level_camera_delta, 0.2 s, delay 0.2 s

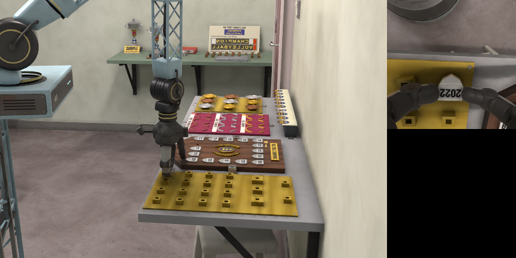R -83 630 1526, 0 100 4, 12 -4 99, 29, tips 0 -29 158, 30 114 165, 0 24 160, -30 114 166. Base. Camera 651, 0 30 95, 100 0 0

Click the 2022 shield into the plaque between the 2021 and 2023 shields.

R502484504500500500485t500503499i500488508m500496499r500495503 B500500500
